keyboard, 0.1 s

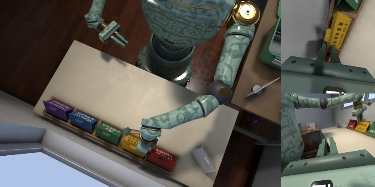R -77 931 473, 76 0 -64, -64 -10 -76, 12. L 12 954 -27, -15 91 -38, 38 41 83, 16. Base. Camera 1062, 0 97 23, 100 0 0

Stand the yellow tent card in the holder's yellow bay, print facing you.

L> d1 w1
